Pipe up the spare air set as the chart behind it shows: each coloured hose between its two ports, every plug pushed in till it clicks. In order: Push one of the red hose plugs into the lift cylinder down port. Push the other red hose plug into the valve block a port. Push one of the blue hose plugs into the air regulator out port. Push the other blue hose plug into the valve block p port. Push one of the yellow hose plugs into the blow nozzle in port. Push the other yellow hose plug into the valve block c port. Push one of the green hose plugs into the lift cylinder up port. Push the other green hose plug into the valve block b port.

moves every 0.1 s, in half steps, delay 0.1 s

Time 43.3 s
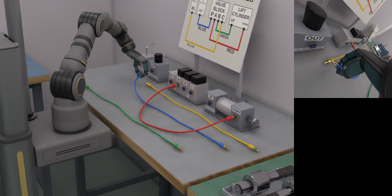C522 R494670741500600500582500442007t513528604i520549605m506548605e451600682

hold
R502498498
hold
hold
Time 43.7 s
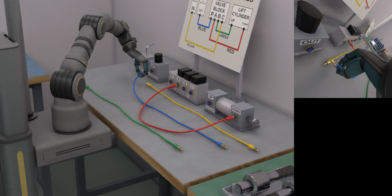C522 R494670741500600500576500435007t513528604i520549605m506548605e451602683

hold
Rt502523491i498489496m499487493
hold
hold
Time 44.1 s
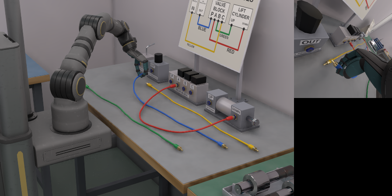C522 R495670741500600500576500435007t513528604i520549605m507548605e451602683

B500505500
B500518499
Rt503525490i498492497m496486493 B500533499
B501546498
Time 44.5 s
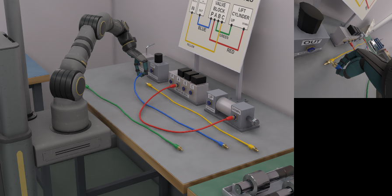C522 R494670743500600501576501435008t512527605i520547605m508547605e450602686

B501555498
B501559498
B501558498
B501551498
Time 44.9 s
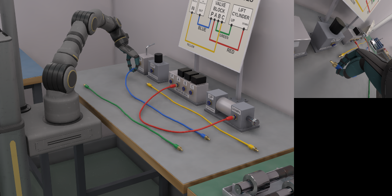C522 R483670762500600500576500435008t512528605i520548605m508548605e439602704

Rt504524490m496485492 B500540498
B500525499
hold
Rt504524490m498487493
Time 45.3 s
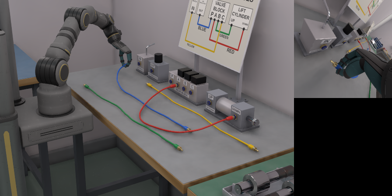C522 R475670777500600500576500435007t513528605i520548605m506547605e431602719

hold
hold
Rt502525489i498488495m501489494
hold
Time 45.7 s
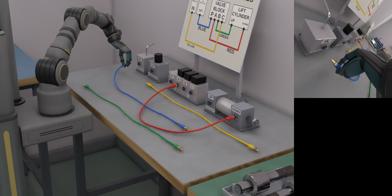C522 R475670777500600500576500435007t514528604i520549605m502545605e431602719

hold
hold
hold
hold
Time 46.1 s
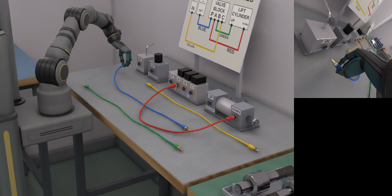C522 R475670777500600500576500435006t514528604i520549605m502545605e431602719

R503498494500502500500
R515500478500508500500
R530502455500518500500
R550504426502528498500
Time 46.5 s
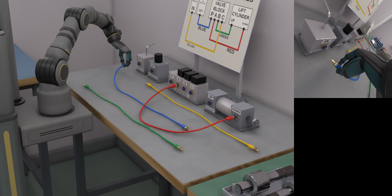C522 R475670776500600500575500434006t514529604i520549605m502545605e431602719

R564504405502536498500
R577504403502536498500
R580504413500528500500
R575504435500518500500
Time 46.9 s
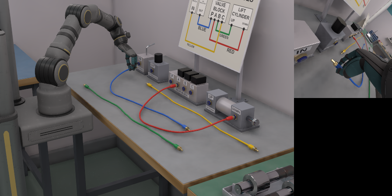C522 R486671762501600501561500421006t514529604i520549605m502545604e435598713

R562502455
R544500473
hold
R511500493
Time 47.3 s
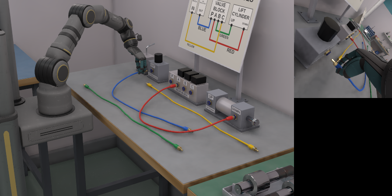C522 R495671755501600501557500418006t514529604i520549605m502545605e438598712

hold
hold
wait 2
R502500500
R504500502498500502500
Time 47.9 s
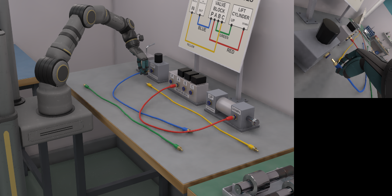C522 R496671755501600501557500418006t515529604i520549605m502545605e438598712

R507500505
R509500505498500502500
R511500505
R511500505
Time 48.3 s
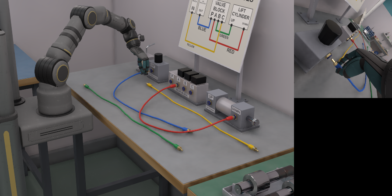C522 R497672756500600500557500418006t515529604i520549605m502545605e439600713

R511500505
R511498505
R511498505
R511498505
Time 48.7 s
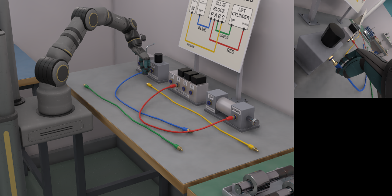C522 R498672757500600500557500418006t515529604i520549605m502545605e440602714

R512498503
R502500498
hold
hold
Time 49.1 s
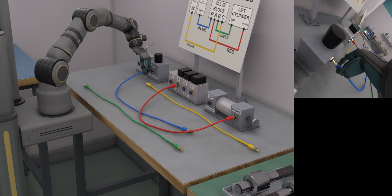C522 R499672757500600500557500418006t514529604i520549605m502546605e441602714

hold
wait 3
R504498501t503534482i497482492m502484491
R507498505t504537478i497480490m502482489
R511498507t504538478m501482489
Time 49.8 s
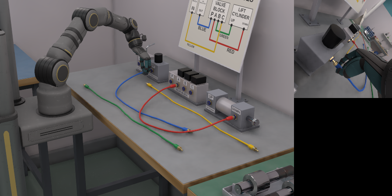C522 R499672757500600500557500418006t514529604i520549605m503546605e441602714

R515498512i497479490
R517498512
R517500512
R520500517t504538477m499481488
